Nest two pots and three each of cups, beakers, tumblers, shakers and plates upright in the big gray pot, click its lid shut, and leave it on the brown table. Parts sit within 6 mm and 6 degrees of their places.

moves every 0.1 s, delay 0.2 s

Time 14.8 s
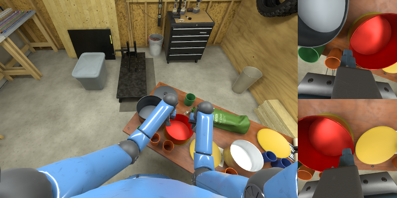C554 R568692335500600500596500472000e554649258 L527690345499600500596501473000e476634283 E500554

hold
hold
R500500500
R500501500 L500501500500501500500
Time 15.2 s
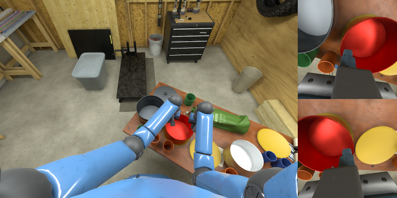C554 R568692335500600500596500472000e554649258 L531692346500600500596500472000e480632285 E500554

R500508500 L500507500
R500516500501500500500 L500515500
R500522500 L500521500
R500524500 L500524500
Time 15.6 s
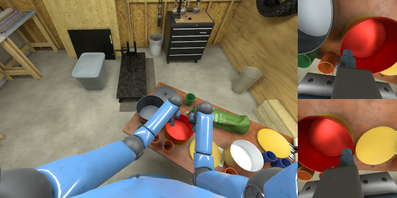C554 R568694335500600500596500472000e554649258 L531694346500600500596500471000e480632285 E500554

R502522499 L497522501501500500500
R505517498 L495518501
R507509497 L493510502
R507503497 L492502502
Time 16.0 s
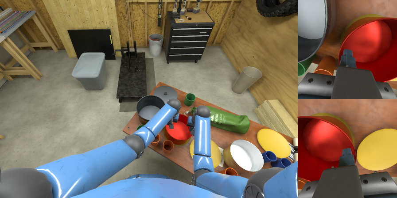C554 R569704335500600500596500472000e554650256 L531704346500600500596500471000e480631286 E500554

R505500498
L494500501
hold
hold
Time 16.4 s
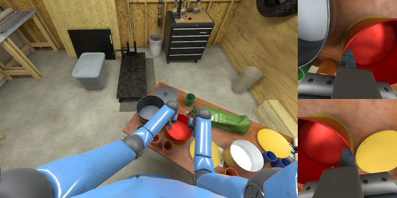C554 R570706335499600501596501472000e554650256 L530706347501600500596499471000e479631286 E500554

R505492498 L494493502
R505482498 L494483502
R504466498 L494466502
R504452498500501498500 L494452501501500501500
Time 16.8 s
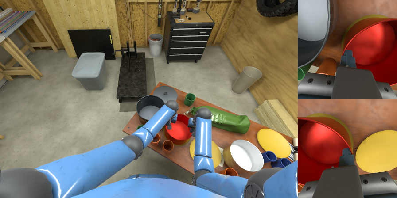C554 R570705335498600501596502472000e554650256 L530705347501600500596499471000e479632286 E500554

R505440500506501496500 L495441503507500499500
R503433503513500494500 L493434506514499498500
R495435510516499493500 L484436511517497497500
R485443519516498494500 L474444517517495496500
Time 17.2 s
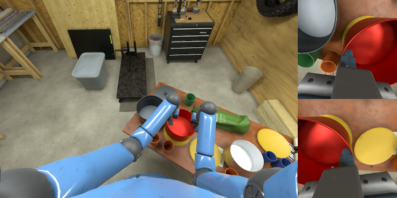C554 R570686335500600505596501472000e554650257 L530686347503600504595498470000e477634283 E500554

R470461531511495496500 L458461525511493498500
R458478541505493497500 L445478533505492501500
R451489547500492498500 L438490537500490502500
R448494548497492499500 L436495536497489502500
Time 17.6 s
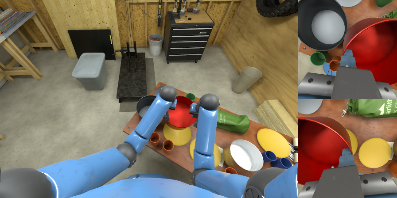C554 R559662347505596528598501479000e552648266 L518661356508596528597498477000e469638282 E500554

R447497546494491500500 L435498534493490503500
R449501542490491500500 L437501530490490503500
R459510533485493500500 L448511522485491503500
R470520523482495500500 L459520515482493503500
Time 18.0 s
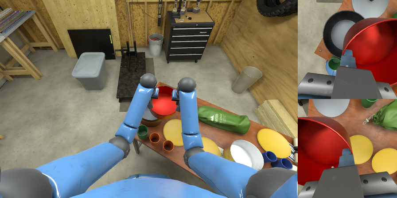C554 R538660363502597523600500491000e546642281 L496660368504597523599498488000e464636288 E500554

R485521513487498500500 L474521509487496503500
R497517505 L487517504495498502500
R504509499 L493509500499499502500
hold
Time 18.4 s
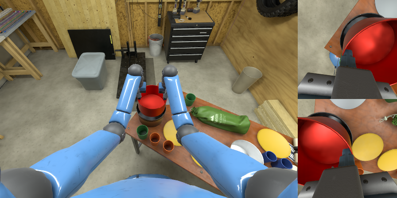C554 R523667374499600501600501499000e540631299 L481667375502600501600498498000e460629299 E500554

R505498498
R505499500500500498500
hold
hold
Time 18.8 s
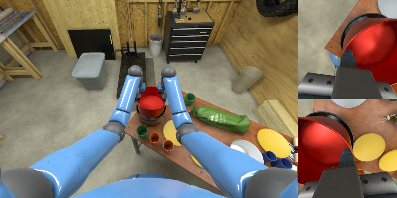C554 R522670375499600500600501499000e539631299 L480670376501600501600499498000e459629300 E500554

hold
L495499499
hold
R505501498 L495501499
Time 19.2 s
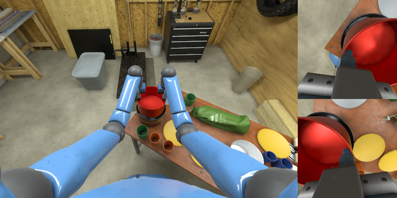C554 R522670375499600500600501499000e539631299 L480670375501600500600499498000e459629300 E500554

R505507499 L494507500
R505514500 L494514500
R505518500 L494518500
R505519500 L495519500
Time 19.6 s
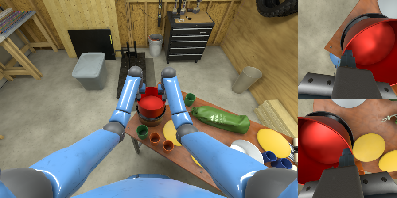C554 R522672375499600500600501499000e539631299 L480672376501600500600499498000e459629300 E500554

R505517500 L495517500
R505512499 L495512499
R505506499 L495505499
hold
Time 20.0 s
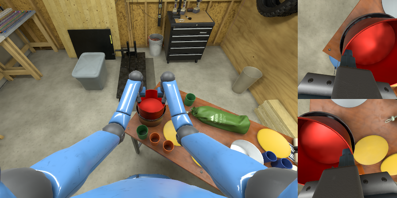C554 R522680375499600500600501499000e540632298 L480680376501600500600499498000e459630299 E500554

hold
R505506500 L495506500
R505515500 L495515500
R505527500 L495527500
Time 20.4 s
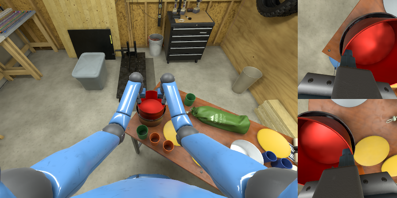C554 R522682375499600500600501499000e540632297 L480681376501600500600499498000e459630298 E500554

R505536499 L495537500
R505540499 L495540500
R505537500 L494536500
R505527500 L495527500
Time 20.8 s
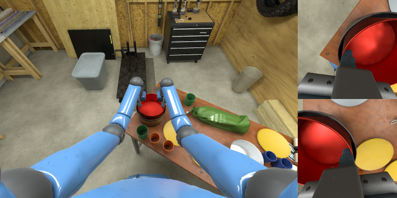C554 R522695375499600500600501499000e540632297 L480695376501600500600499498000e459630299 E500554

R504517499 L496517500
R499508499 L501508500
R494502500 L506501499
R493499500 L507498499
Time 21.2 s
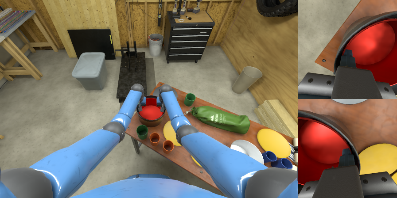C554 R522706375499600500600501499000e539631298 L480706376501600500600499498000e459629300 E500554

hold
hold
hold
R500493500 L500493500
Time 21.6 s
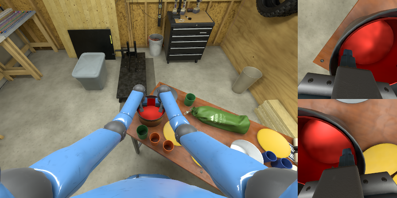C554 R520706375500600500600500499000e538631299 L482706376500600500600500499000e460628301 E500554

R500485500 L500485500
R500473499 L500475499
R502465497 L501469498
R510467490500502500500 L509474493500501500500
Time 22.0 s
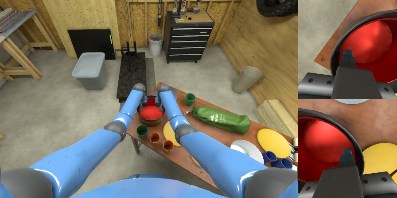C554 R520702375500600500600500499000e539632297 L482702376500600500600500499000e460629299 E500554

R521474480500504500500 L519482487500503500500
R535484469500506500500 L533488479499506500500
R544493460499508500500 L545491471499508500500
R548499455499509500500 L552493466500508500500
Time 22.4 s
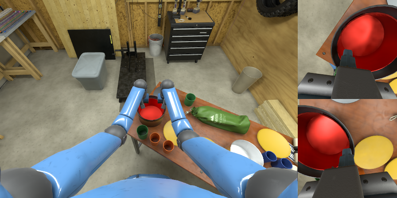C554 R525689371500600501600500496000e542636292 L486692373500600501600500496000e462631296 E500554

R549501455500509500500 L554494465500509500500
R548503455500509500500 L554494465500509500500
R548504456499509500500 L554495465500509500500
R548504456499509499500 L554497465499509500500
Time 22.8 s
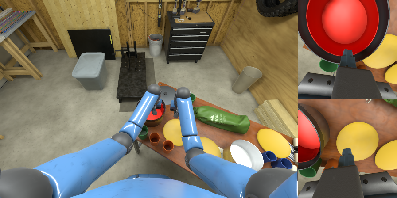C554 R544688353500600501599500483000e549645274 L507689360500600501599500484000e469634289 E500554

R547504456499508499500 L553498466499509500500
R543504460499508500500 L548500469500508499500
R536503467499507500500 L540503473500507499500
R525502477500505499500 L527506482
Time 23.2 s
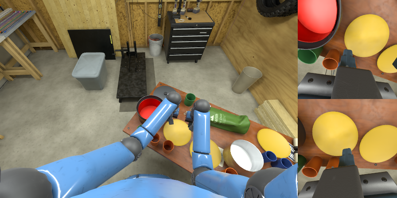C554 R568689332500600501595500469000e554650254 L534687343499600500595501469000e482632283 E500554

R515501486 L515507491500502500500
R507501494499501499500 L505506497
hold
R500500500
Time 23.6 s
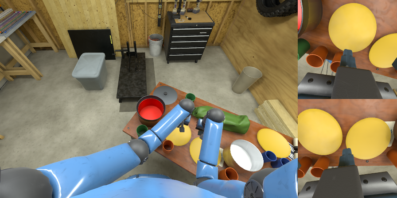C554 R577690324500600501593501464000e553650249 L544689336499600501593501464000e485631282 E500554

hold
hold
hold
B500497497
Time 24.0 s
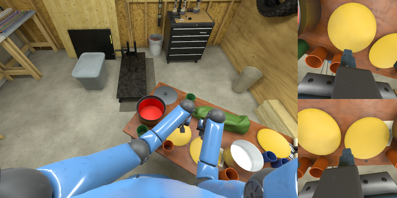C554 R578690323500600500593500463000e553650249 L545690336500600500593500463000e486630281 E500554

B501490489
B502479478
B503468467
B503459459
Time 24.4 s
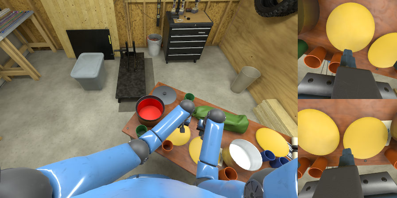C554 R579690323501600500593499463000e557650249 L546690336500600500593500463000e490631282 E500554

B503452452
B503449448
B503449447
B502451448
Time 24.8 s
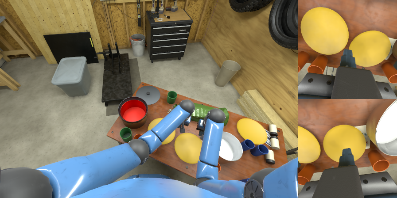C554 R578690323501600500593499463000e554650249 L545690336500600500593500463000e486631281 E500554

B502455453
B502462461
B502471470
L498499500 B502482480
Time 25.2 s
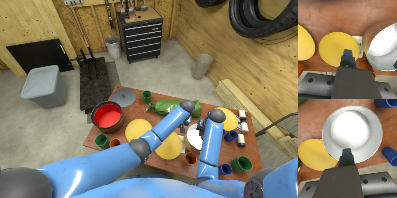C554 R577690323500600500593500463000e553650249 L544690336499600500593501463000e485630281 E500554

R496498500
hold
hold
hold
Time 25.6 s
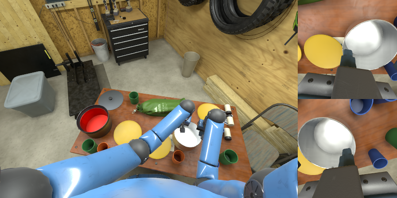C554 R577691323500600500593500463000e551650249 L544690336499600500593501463000e484630282 E500554

hold
hold
hold
hold
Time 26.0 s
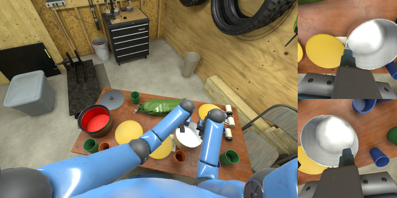C554 R578690323500600500593500463000e554650249 L545690336500600500593500463000e486630282 E500554

hold
hold
R502505499 L502505499
R505512498 L505512499500501500500
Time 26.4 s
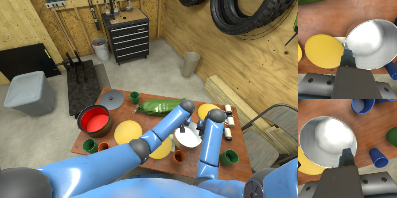C554 R578690323500600500593500463000e553650249 L545690336500600500593501463000e486630282 E500554

R507521497500501501500 L508521499
R507527498500502500500 L508527499500501500500
R504526498 L504526499
R501522499 L499522500
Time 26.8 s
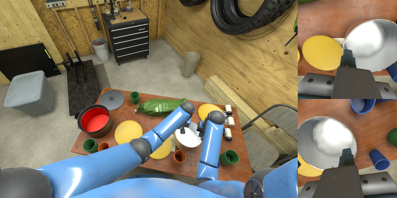C554 R579695322500600500593500463000e553650248 L546695336500600500593501463000e487629282 E500554

R502518498 L496517501500500499500
R504513498 L495513502
R506507497 L494508503
R507502497 L494502503
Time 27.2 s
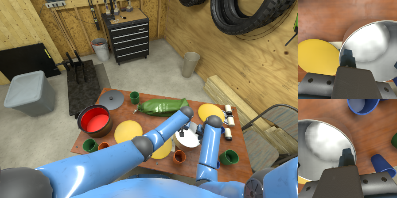C554 R581706322500600500592500462000e553650247 L547706336500600500593500462000e489627284 E500554

R505500497500500500500 L495501502
hold
hold
R504493498 L494493502
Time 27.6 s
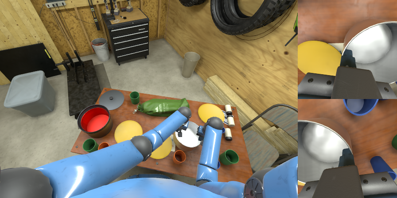C554 R582707321499600500592501462000e553650247 L546707336501600500592499462000e488627284 E500554

R504483498 L494483502
R504466499 L494467502
R501452500500500498500 L492454503501499501500
R494445506504498497500 L484446508505498500500
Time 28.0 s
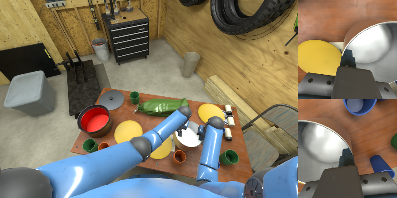C554 R582704321499600500593501462000e553650247 L546704336502600500592498462000e487629283 E500554

R486443512509497495500 L475444512510496499500
R473449521511495494500 L461451518512494498500
R461459530511493495500 L447460523511492498500
R451472536508492496500 L437473526508490499500
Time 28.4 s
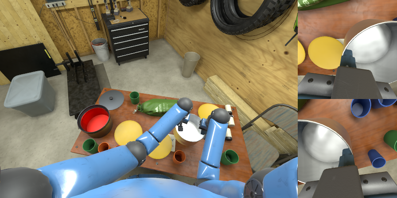C554 R578682324501600508594501465000e553650248 L541682338504600507593499464000e481634279 E500554

R446484538504491498500 L432486528504489501500
R444493539500490499500 L430494528500489502500
R443498538498490500500 L430498527498489503500
R443499537496491500500 L430500526496489503500
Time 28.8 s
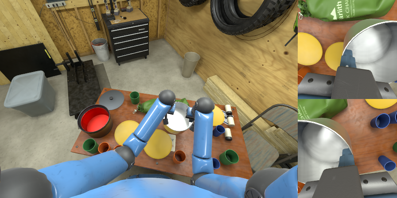C554 R554669341503598520598501479000e551649261 L515669350506598520597498477000e467640278 E500554

R442499537494491500500 L430500524494489503500
R442499537493490499500 L430500523493489503500
R442499536492490499500 L431500523492489503500
R447498534493491499500 L436499521493489502500
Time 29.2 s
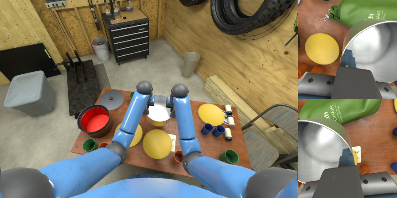C554 R530670356500599514600501492000e545644276 L490669359503599514600498490000e460640282 E500554

R454498531495492499500 L444499519495490502500
R468498522498494499500 L458499514497493502500
R482498513499497499500 L471498508499496502500
R494498506500499499500 L483498502
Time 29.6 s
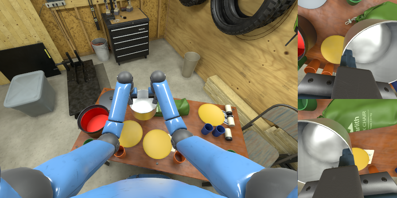C554 R503670371499600503600501507000e531629298 L464670369502600503600498506000e451636292 E500554

L491498500500498503500
R505499500
L495499499
hold
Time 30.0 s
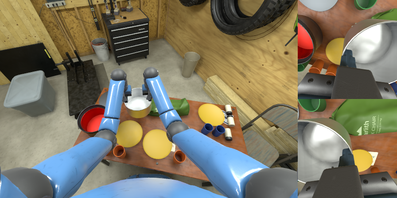C554 R498670374499600502600501509000e529627300 L459669371501600503600498509000e450635293 E500554

B500504507
B500513521
B500525538
B499534552
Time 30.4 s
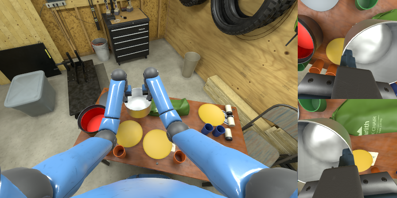C554 R498670374498600502600502509000e525627300 L458669370500600503600499509000e446635292 E500554

B499539561
B499541564
R504498499 B498539561
B498533553
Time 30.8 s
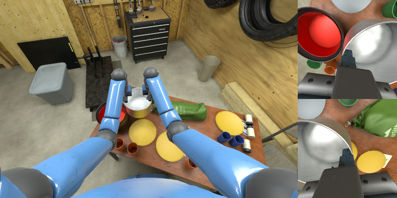C554 R498670374498600502600502509000e528627300 L459670370501600503600499509000e449635293 E500554

B499525540
B500515524
hold
hold
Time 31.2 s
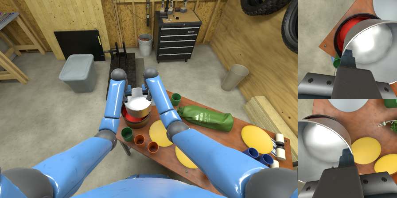C554 R499669374499600502600501509000e531627300 L460670371501600503600498509000e452635293 E500554

hold
hold
hold
hold
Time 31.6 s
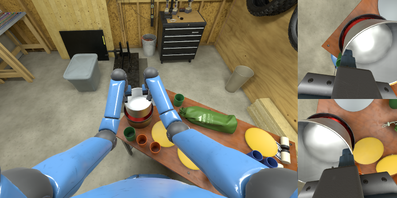C554 R498670374498600502600502509000e528627300 L459670370501600503600499509000e449635293 E500554

R499499499500500499500 L494499498500500500500
R503500500500500499500 L493499499500499501500
hold
L495499499
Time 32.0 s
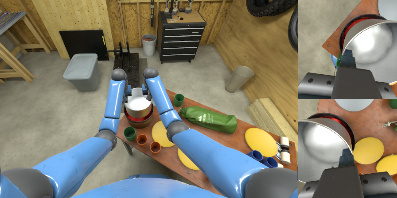C554 R498670374498600502600501509000e529627300 L459670370502600503600498509000e450635293 E500554

hold
hold
R505503499499500498500 L494504498498500502500
R506508498498500497500 L495509498497500502500
